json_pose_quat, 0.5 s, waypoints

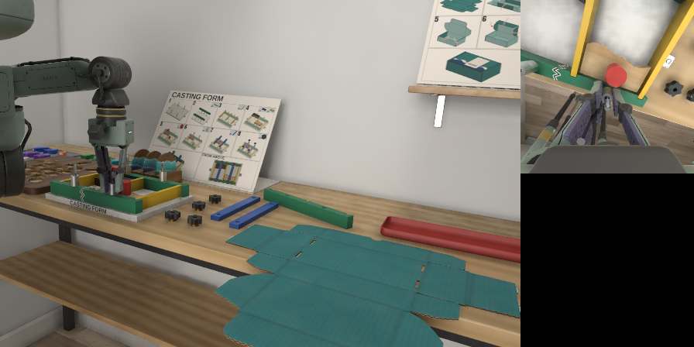R 492 -28 920, 0 -1 -100, 34 -94 1, 15. Base. Camera -202 -747 1173, 87 44 -22, 46 -89 6
{"arm": {"position": [0.492, -0.028, 0.920], "rotation": [0.003, 0.985, 0.172, -0.002], "gripper": 0.015}, "base": [0.000, 0.000, 0.000]}

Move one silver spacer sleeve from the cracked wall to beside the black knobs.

{"arm": {"position": [0.496, -0.030, 0.986], "gripper": 0.000}}
